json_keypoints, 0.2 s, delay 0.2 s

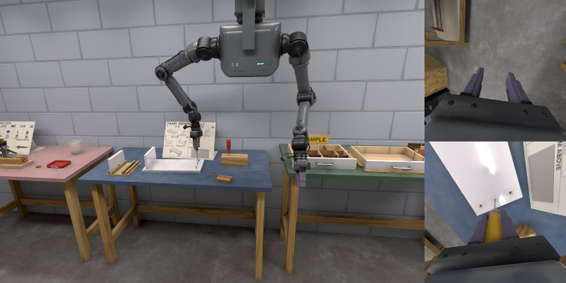R -104 -374 161, 0 1 -100, -99 13 0, 27. L 317 283 132, 50 4 -86, -86 -9 -50, 50. Base. Camera 1477 96 748, -92 -21 -32, -21 98 -4
{"right": {"points": [-104.8, -374.4, 281.1, -81.3, -376.9, 161.1, -127.7, -370.6, 161.0]}, "left": {"points": [256.7, 278.5, 235.4, 286.8, 280.0, 114.0, 347.1, 286.4, 149.4]}, "base": [0.0, 0.0, 0.000]}

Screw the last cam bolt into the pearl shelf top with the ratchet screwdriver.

{"right": {"points": [-104.8, -371.8, 275.9, -98.5, -379.3, 155.9, -110.9, -363.6, 155.9]}, "left": {"points": [256.5, 279.7, 235.5, 286.7, 281.2, 114.2, 347.0, 287.4, 149.6]}, "base": [-0.1, 0.0, 0.000]}
